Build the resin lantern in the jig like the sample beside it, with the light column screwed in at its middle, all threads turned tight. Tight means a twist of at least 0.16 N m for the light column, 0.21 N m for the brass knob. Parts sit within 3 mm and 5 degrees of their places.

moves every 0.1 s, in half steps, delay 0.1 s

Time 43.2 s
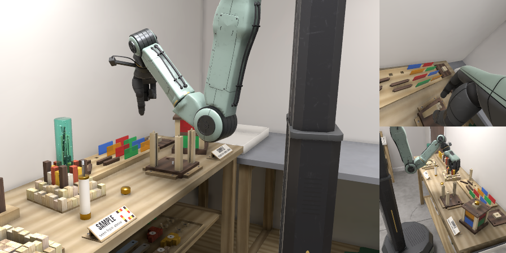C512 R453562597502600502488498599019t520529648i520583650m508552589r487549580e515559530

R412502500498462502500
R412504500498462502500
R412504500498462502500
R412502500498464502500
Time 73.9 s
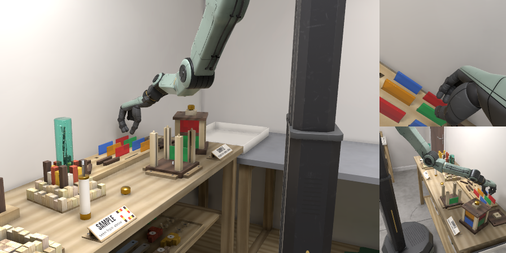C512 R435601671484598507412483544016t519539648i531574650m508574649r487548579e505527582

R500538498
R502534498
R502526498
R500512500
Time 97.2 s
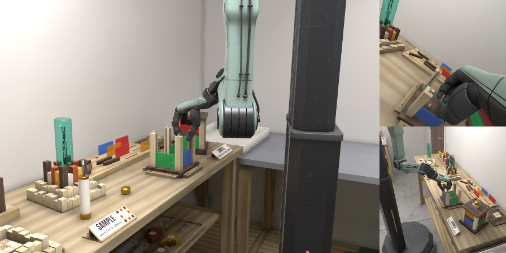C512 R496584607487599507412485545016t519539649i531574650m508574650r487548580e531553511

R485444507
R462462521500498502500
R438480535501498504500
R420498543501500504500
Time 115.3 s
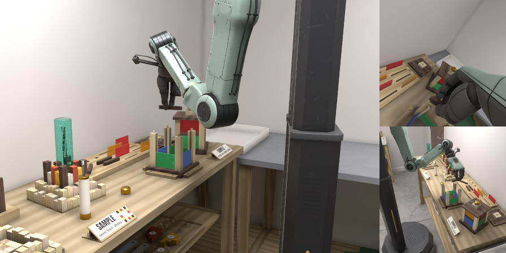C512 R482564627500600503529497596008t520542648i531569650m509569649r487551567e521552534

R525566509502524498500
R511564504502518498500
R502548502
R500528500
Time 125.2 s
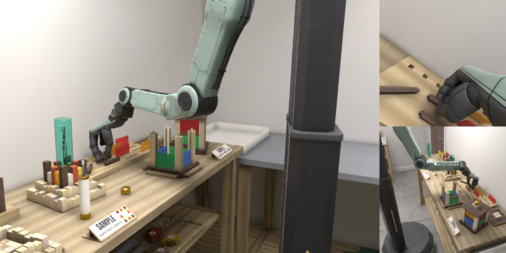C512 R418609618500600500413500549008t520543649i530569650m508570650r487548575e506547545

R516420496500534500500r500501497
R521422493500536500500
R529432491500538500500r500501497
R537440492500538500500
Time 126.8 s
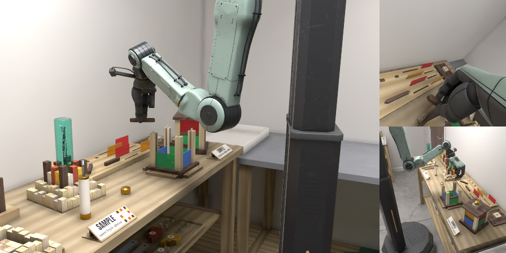C512 R459571608499600503506497600008t520542649i530569650m508569649r487551568e522553527

R568488484500536498500
R568502484500536498500
R558522487500532498500
R537544492500528498500
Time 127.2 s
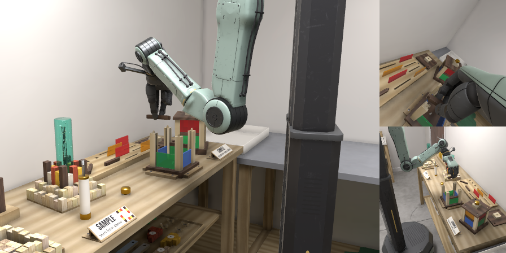C512 R474569605500600504533497594008t520542649i530569650m508569649r487551568e527553523

R519550496499520496500
R506542499
R500528500
R500512498500500500500
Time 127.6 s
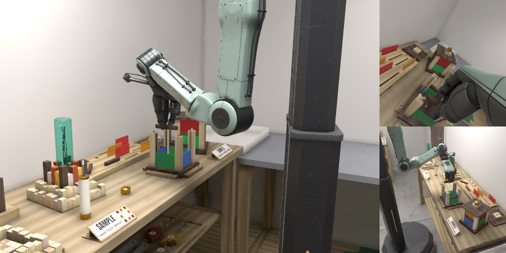C512 R478579604501600503544496590008t520542649i530569650m508569649r487551568e529553521

Rt502517494i498490496m500492497
R500500500
hold
R500502500
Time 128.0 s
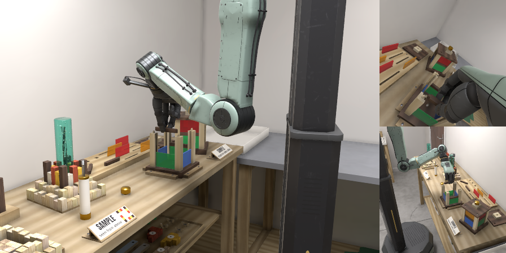C512 R478580604501600503544496590008t520542649i530569650m508569650r487551568e529553521

R500506500500500502500
R502510498
R502512498
R500510500500498500500
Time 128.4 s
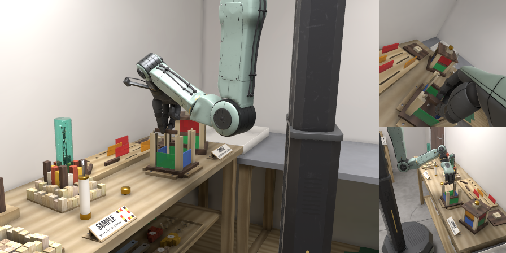C512 R478581604500600504544497590008t520542649i530569650m508569650r487551568e530553520

R498510500
R500510500
R500506500
hold
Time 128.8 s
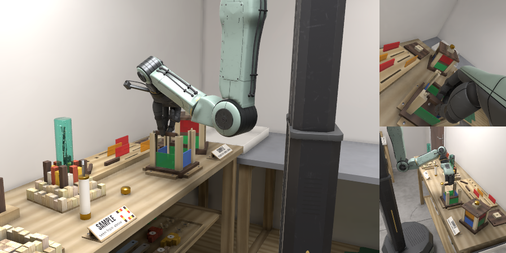C512 R478583604501600503543497590008t520542649i530569650m508569650r487551568e531553519

hold
R500516500500502500500
R500532502500504498500
R500542500
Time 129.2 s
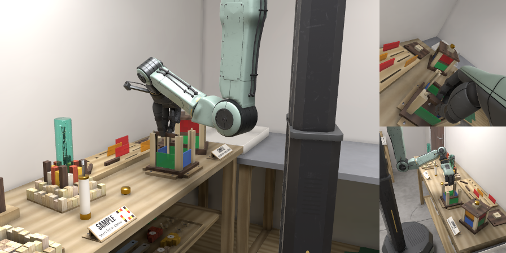C512 R478586604501600503544497590008t520542649i530569650m508569650r487551568e531554519

R500546500
R500546500
R500542500
R500532500
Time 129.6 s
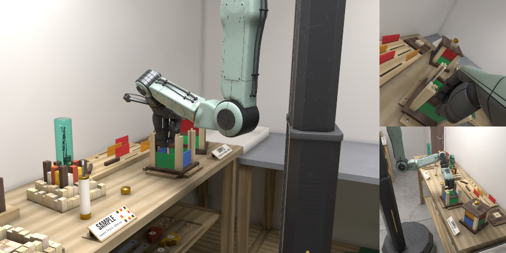C512 R478596604502600503545496589008t520542649i530569650m508569650r487551568e532553518

R500520500
hold
R500502500
hold
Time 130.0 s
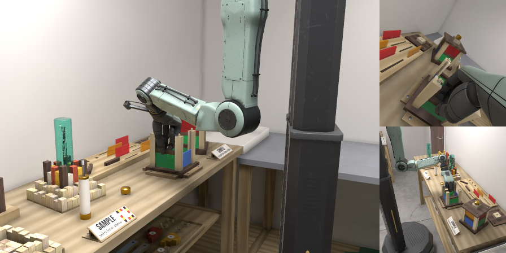C512 R478600604501600503545496589008t520542649i530569650m508569650r487551568e532553518

hold
Rt501509497i500495498m500496498
Rt499500500i500499500m500499500
Rt500499500i500501500m500501500
hold
Rt500500499i500501500m500501500
Ri500502500m500502500
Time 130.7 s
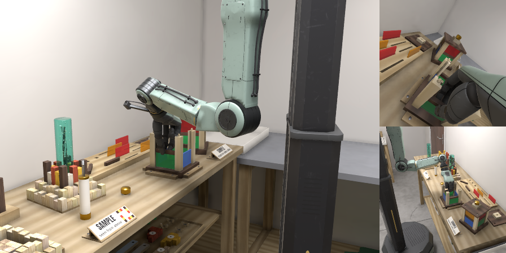C512 R478600604501600503545496589011t519540649i530570650m509570650r487551568e533553518

Rt500496500i499505500m500505500
Rm500504500
Ri500502500
Rt500499500i501501500r500498505
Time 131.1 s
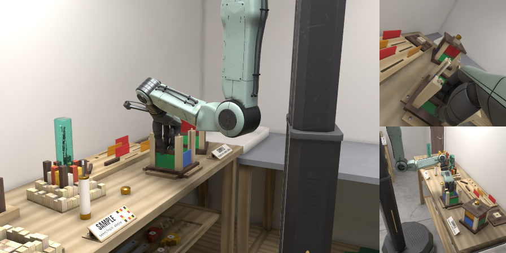C512 R478600604501600503545496589019t519537649i530575650m509575650r487551568e533553518

Rt500501500r500497508
Rr500497508
Rr500499507
hold
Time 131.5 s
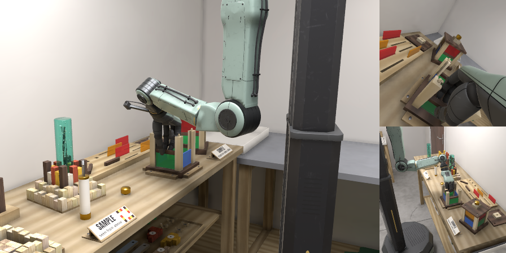C512 R478600604501600503545496589019t519537649i531575650m509575650r487548576e533553518

hold
R500476500t500498500i500502500m500502500r500500501
R500450500
R500438500
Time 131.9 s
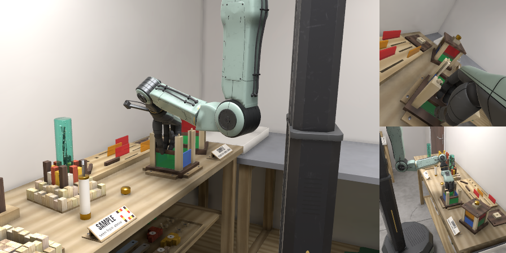C512 R478596604501600503545496589020t519536649i531576650m509576650r487548579e532553518

R500434500500500498500
R500434500500496498500
R498436498500492500500
R494434499500482500500
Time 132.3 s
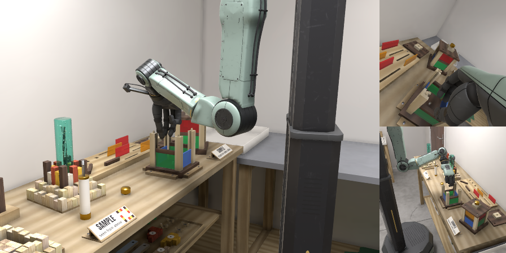C512 R478582604502600504543496590022t519535649i531577650m509577650r487548579e530553520

R487436499500470498500
R474448494498464498500
R461462492498464500500
R453478492498464500500
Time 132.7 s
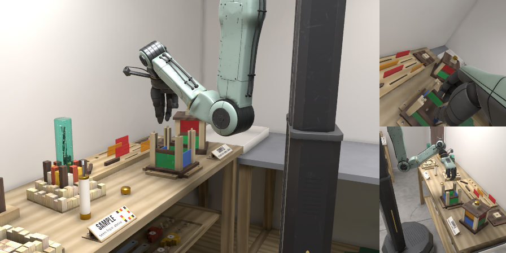C512 R473569603501600503521497598022t519535649i531577650m509577650r487548579e528553522

R447494492500464500500
R446508490500464502500
R452516488498464502500
R455518490498464500500
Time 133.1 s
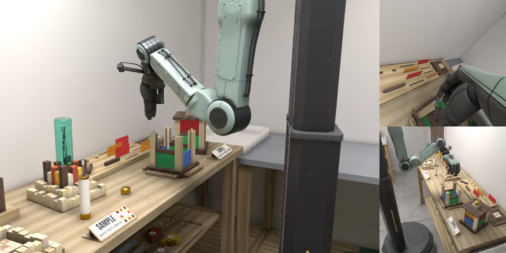C512 R462568601501600503493497600022t519535649i531577650m509577650r487548579e527553522

R455518492498464500500
R455518492498464502500
R455518492500464502500
R455518492500464502500
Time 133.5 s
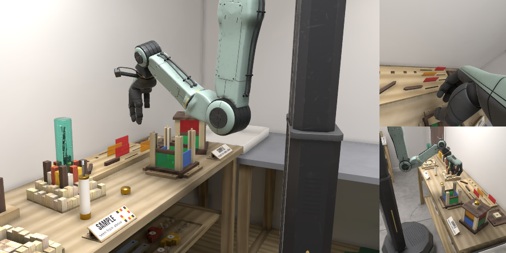C512 R452572599500600502465498594022t519535649i531577650m509577650r487548579e526553523

R457518491498464502500
R457518491498464500500
R457518493498464500500
R457518493498464502500
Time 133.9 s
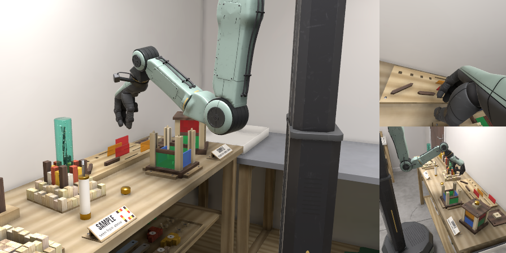C512 R441576597500600502440499580022t519535649i531577650m509577650r487548579e524553525

R457518493500466502500
R457518491500466500500
R455518492498464500500
R455520492498464500500
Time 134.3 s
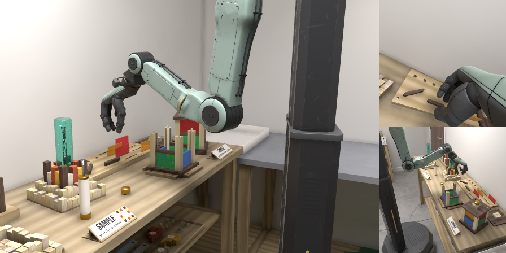C512 R432580595500600501421499561022t519535649i531577650m509577650r487548579e520552529

R455520492498464502500
R457524491498464500500
R457528491500464500500
R459534493500464500500
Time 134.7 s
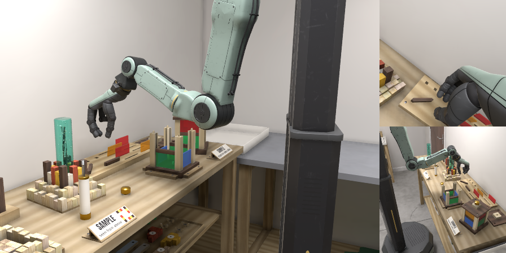C512 R422585593500600500407500536022t519535649i531577650m509577650r487548579e514551534

R466540493498464500500
R470546495498464502500
R474552496500466502500
R483558496500466500500
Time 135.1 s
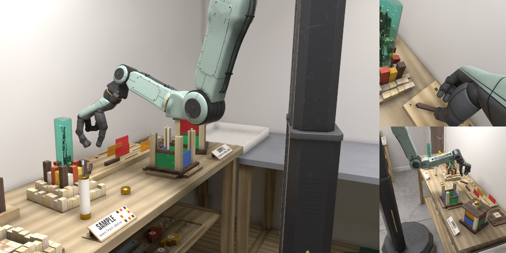C512 R414594592500600500400500508022t519535649i531577650m509577650r487548579e508549539

R489560498500468500500
R496552499500476500500
R498538500500486500500
R502522500
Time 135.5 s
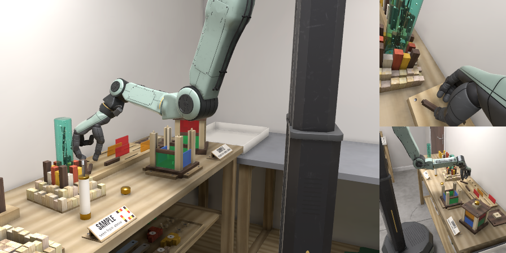C512 R412607591501600500401501487022t519535649i531577650m509577650r487548579e504547543

hold
hold
hold
R498512500
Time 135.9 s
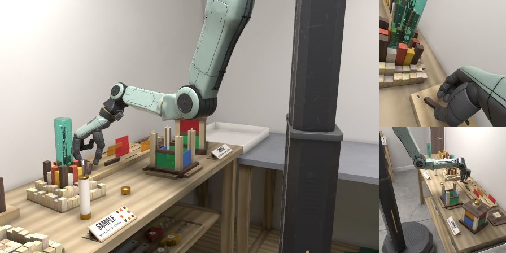C512 R412608591500600500401500486022t519535649i531577650m509577650r487548579e505547543

R498522500
R500524498498500502500
R500518498
R500510500
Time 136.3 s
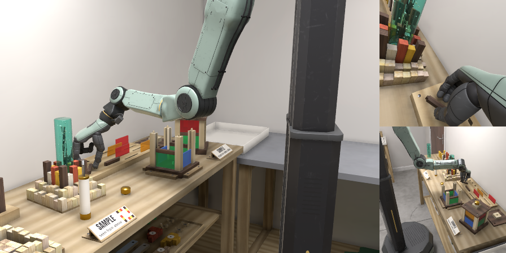C512 R412613591500600499401500486022t519535649i531577650m509577650r487548579e504547543

hold
hold
Rt500502500i500498500m500498500
Rt500505500i500495500m500495500
Rt500505500i500495500m500495500
